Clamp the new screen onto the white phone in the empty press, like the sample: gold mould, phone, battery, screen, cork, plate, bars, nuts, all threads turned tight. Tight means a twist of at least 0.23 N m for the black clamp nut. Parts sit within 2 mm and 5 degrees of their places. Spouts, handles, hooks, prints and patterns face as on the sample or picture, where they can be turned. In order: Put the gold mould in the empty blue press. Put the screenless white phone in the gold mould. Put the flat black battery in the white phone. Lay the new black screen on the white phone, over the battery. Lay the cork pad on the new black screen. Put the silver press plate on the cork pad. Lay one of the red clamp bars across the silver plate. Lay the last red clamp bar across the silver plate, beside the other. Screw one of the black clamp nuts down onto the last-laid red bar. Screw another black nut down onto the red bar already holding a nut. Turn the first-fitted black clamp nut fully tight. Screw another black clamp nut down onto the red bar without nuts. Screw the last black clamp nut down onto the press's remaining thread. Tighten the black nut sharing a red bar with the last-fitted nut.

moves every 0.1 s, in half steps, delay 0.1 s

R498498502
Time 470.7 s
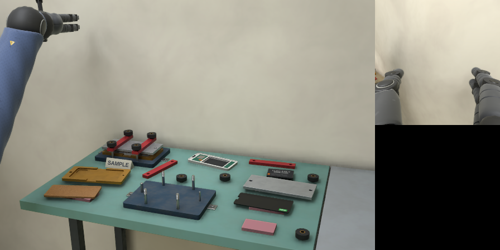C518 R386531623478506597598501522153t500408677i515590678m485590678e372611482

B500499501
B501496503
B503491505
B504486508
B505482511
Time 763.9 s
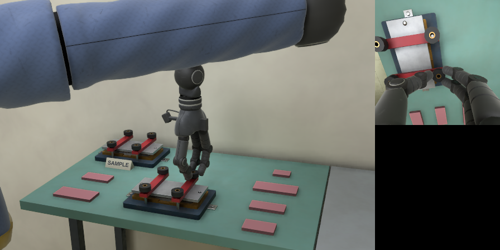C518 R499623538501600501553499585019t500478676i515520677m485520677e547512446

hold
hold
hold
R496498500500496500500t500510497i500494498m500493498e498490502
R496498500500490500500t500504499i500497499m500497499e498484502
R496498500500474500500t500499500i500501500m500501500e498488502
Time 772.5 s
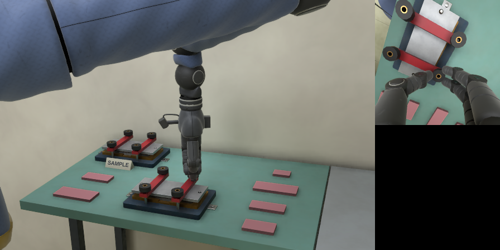C518 R499623538501600500496500600019t500478676i515520677m485520678e545499448

R496498502500522500500
R496498502500520500500
R496498502500520500500
R498498500500498500500
hold
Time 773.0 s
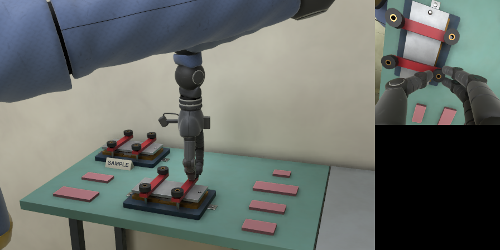C518 R499623538500600500514500599020t500478676i515519677m485521678e545501447

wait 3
Rt500520492i500485495m500483494
Rt500507498i500495499m500494499
Rt500499500i500501500m500501500
Rt500498500i500502500m500502500
Rt500497499i500503499m500503499
hold
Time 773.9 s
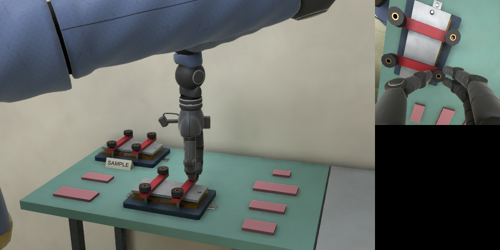C518 R499623538500600500509500600024t500476676i515521678m485523678e545501447

Ri500502500m500502500
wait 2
Ri500501500m500501500
Rt500499501i500502500
Rm500501500e498490502
R496496500500498500500t500499501i500502501e493478505
R496492500500492500500t500499501e491472505
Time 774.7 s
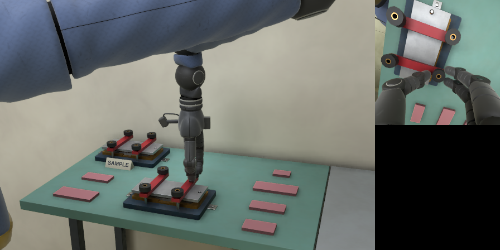C518 R499624538500600500509500600030t500473676i515525677m485526678e545500447

R496490500500484500500e491474505
R498486498500472500500e494472499
R496482496500458500500
R495478489500442500500
R492474485500432500500
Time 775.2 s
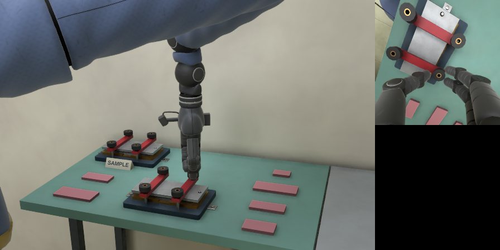C518 R499621538500600500489500599032t500472677i515527678m485526678e543492448

R490478479500426500500
R489484477500424500500
R487486474498424500500
R487490472498424500500
R487492472500426500500
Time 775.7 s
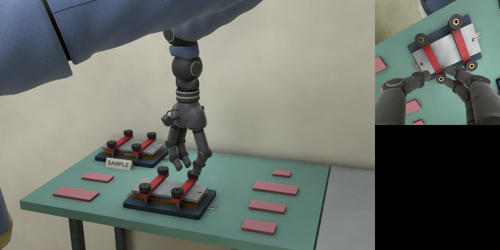C518 R497616532500600501429500571032t500472677i515527678m485526678e542485444

R487494472500424500500
R485496470498424500500
R485498472498424502500e497482492
R487498472500424502500e497480488
R487498472500424500500
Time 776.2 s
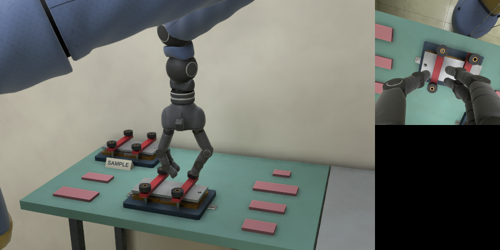C518 R494616525500600500400500509032t500472677i515527678m485526678e542480441

R485500470500424500500
R487502472500426500500
R489506473500426500500e499490490
R489508475500424500500e497488494
R487512476498426500500e498494500
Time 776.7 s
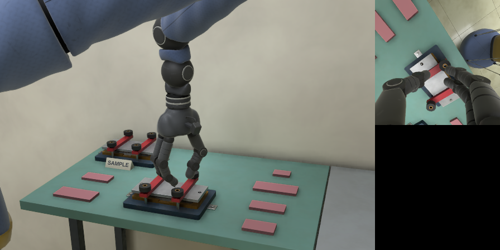C518 R492617517500600500418500443032t500472677i515527678m485526678e542476438

R488516481500430500500e498498502
R493516487500442500500e500502502
R495514491500454500500
R496510498500466500500
R496506498500476500500
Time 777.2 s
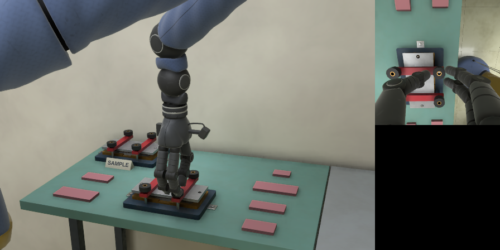C518 R490621513500600500459500409032t500472677i515527678m485526678e541475439

R498504500500484500500
R498502500500490500500
R498500500500494500500
R498498500500496500500
hold
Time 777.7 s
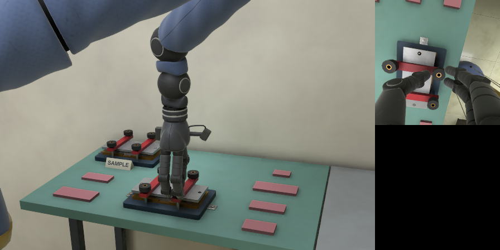C518 R490623512500600500477500403032t500472677i515527678m485526678e541475439

R496498500
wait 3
R500498500t500506500i500495500m500496500
R500500500500504500500
R500500500500512500500t500506500i500495500m500496500
R498498500500524500500t500501500i500495500m500501500
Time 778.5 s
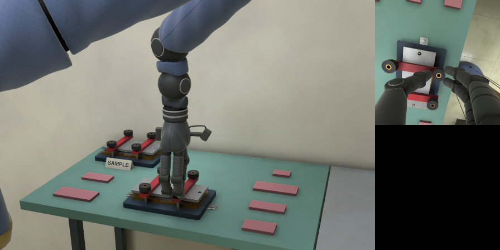C518 R490623512500600500477500403025t500476677i515523678m485524678e541476439

R498498500500550498500t500505498i500496499m500496499e504510496
R500498498500576498500t500516494i500489496m500487496
R498498500500588500500t500525489i500483493m500481493e509520493
R498498500500588500500t500524489i500483493
R498496500500576500500t500524489i500483493m500483494
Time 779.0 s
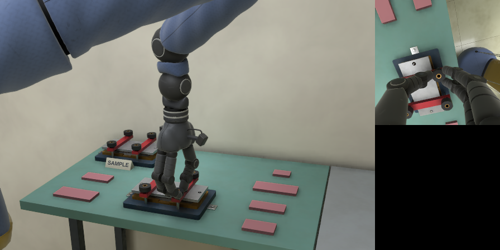C518 R490623512500600500432500427018t500480676i515519678m485521677e543479437

R496496500500566500500t500526487i500480492m500480492
R496496500500558500500e505510494
R496496500500556498500
R496496500500558498500i500481492
R496496500500558500500
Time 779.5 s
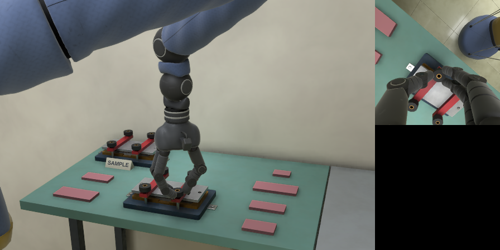C518 R491623512500600500402500478018t500480676i515519677m485521677e545482436

R496496500500556500500
R496496500500558500500e505510494
R496496500500558500500
R496496500500558500500
R496496500500558500500
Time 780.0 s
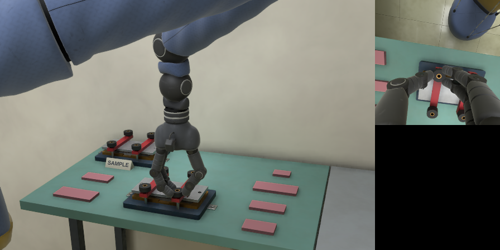C518 R491623511500600500405500530018t500480676i515519677m485521677e546485434

R496496502500554498500
R496496502498542498500e502506502
R496496502498530500500
R496496502500522500500
R498496502500520500500
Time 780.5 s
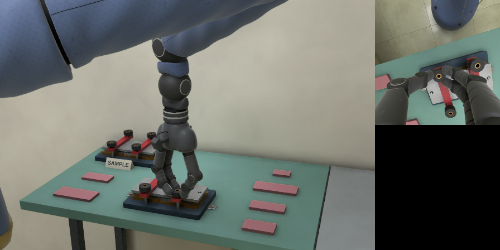C518 R490624511500600499425500566017t500480676i515519677m485521677e547488434

R498496502500520500500
R496496502500520498500
R498498500500496500500
hold
R498498500500496500500
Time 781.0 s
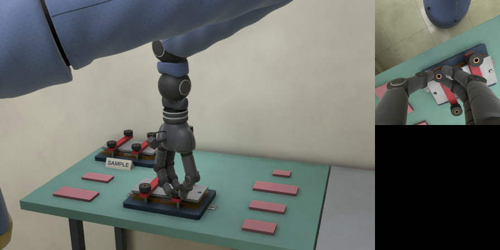C518 R490624511500600500432500573017t500480676i515519677m485521677e548489433

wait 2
Rt500520492i500485495m500485495
Rt500507498i500495499m500495499
Rt500499500i500501500m500501500
Rt500498500i500502500m500502500
Rt500497500i500503500m500503500
Rt500496500i500504500m500504500
R498498502t500487500i500514500m500513500
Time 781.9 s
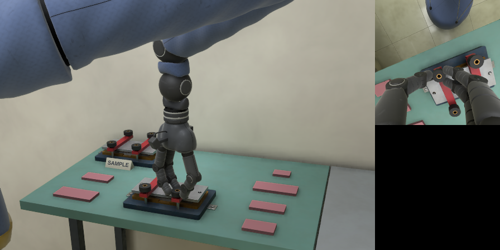C518 R490623511500600500431500572023t500477676i515521678m485524677e548489433

Rt500480500i500525500m500522500
Rt500481500i500521500m500518500
Rt500488500i500511500m500510500
hold
hold
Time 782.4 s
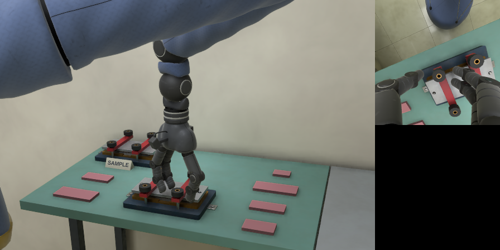C518 R490624511500600500431500572068t500455676i515545678m485545678e548489433

hold
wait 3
R496494500
R496486500
R498474500
R498450500e496468483
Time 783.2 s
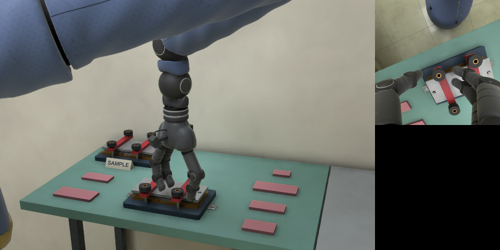C518 R490622511500600500431500572070t500453676i515545678m485545678e548488433

R498428502500498498500e492452481
R501414508507494491500e489442477
R503414512514486485500e487442472
R504426515518482480500e489450473
R506442515521480478500e491460477
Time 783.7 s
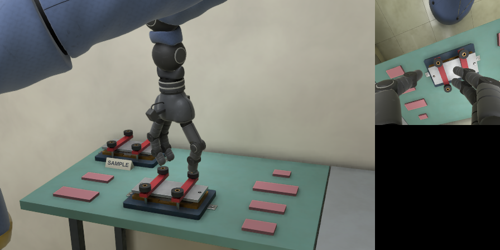C518 R491603513507600507426500567070t500453676i515545678m485545678e545475428

R508456517523480478500e492470477
R508460519523480478500e494476479
R506462517523480476500e498484480
R506462517523480476500
R506462517523480478500
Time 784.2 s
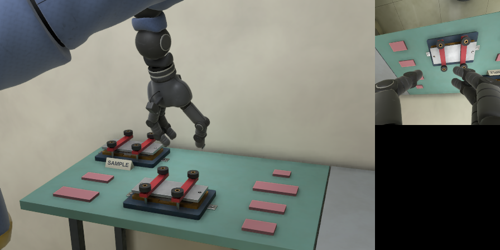C518 R495591518523593530415504553070t500453676i515545678m485545678e542466423

R506464517523480478500
R506466515521482478500
R507470513518484480500
R505476511514488485500
R501482508511492489500e508508479
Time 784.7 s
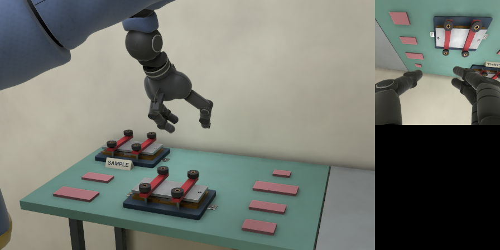C518 R497583522533580550409512540070t500453676i515545678m485545678e543465418

R499488506507494493500e506506485
hold
hold
hold
hold
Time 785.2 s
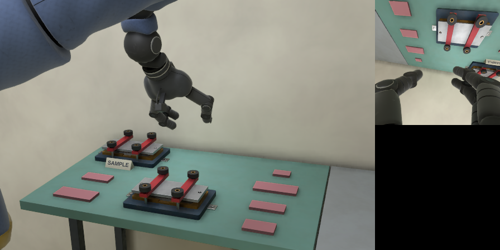C518 R498581523534577554408515537070t500453676i515545678m485545678e543465416

hold
hold
hold
hold
hold
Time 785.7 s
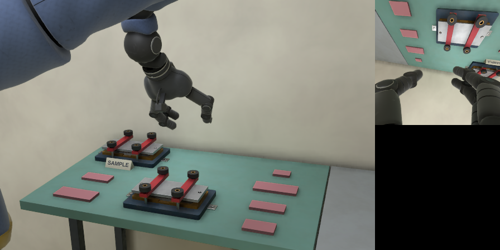C518 R498581523534577554408514537070t500453676i515545678m485545678e543465416

done
